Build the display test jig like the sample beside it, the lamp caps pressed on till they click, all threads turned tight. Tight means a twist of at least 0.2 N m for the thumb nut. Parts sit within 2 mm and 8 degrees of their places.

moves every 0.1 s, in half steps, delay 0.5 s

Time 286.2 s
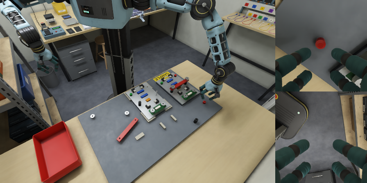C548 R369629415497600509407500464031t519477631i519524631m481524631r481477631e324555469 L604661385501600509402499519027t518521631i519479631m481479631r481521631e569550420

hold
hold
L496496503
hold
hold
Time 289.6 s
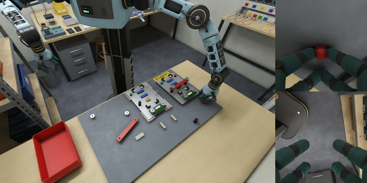C548 R369629416497600509407500464031t519477631i519524631m481524631r481477631e324555469 L604670386501600509402500519013t518514630i519485631m481494630r481506630e565557413

L389390544498520498500
L362408552498526498500
L345442559500528500500
L338474562500530502500e497454543
L336492564500530502500e495474521
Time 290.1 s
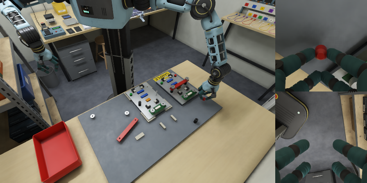C548 R369629416497600509407500464031t519477631i519524631m481524631r481477631e324555469 L600661388501600509402499520012t518514630i519485630m481495630r481506630e569550420

L336498566500528502500e497488509
L335500569502528502500e501502494
L333504569503528504500e502522475
L335510569503528504500
L342530563500526502500
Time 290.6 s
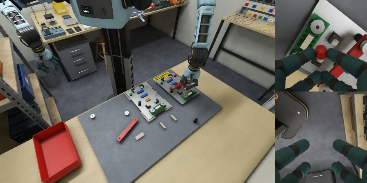C548 R368629416497600509407500464031t519477631i519524631m481524631r481477631e324555469 L571647399505600508408501538012t518514630i519485630m481495630r481506630e572532440

L357558557500524502500
L388574546500520502500
L428572530
L462552518500506502500
L485528510
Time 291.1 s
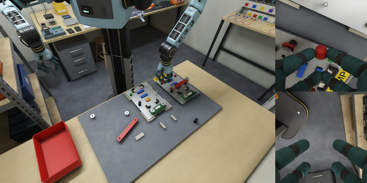C548 R369629416497600509407500464031t519477631i519524631m481524631r481477631e324555469 L540648410506600507416501555012t518514630i519485630m481495630r481506630e572534438

hold
hold
hold
L500500500
hold
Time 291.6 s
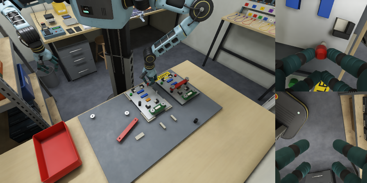C548 R368629416497600509407500464031t519477631i519524631m481524631r481477631e324555469 L518661418506600507424500565012t518514630i519485630m481495630r481506630e569552419

hold
L502500502
L502502502
hold
hold
hold
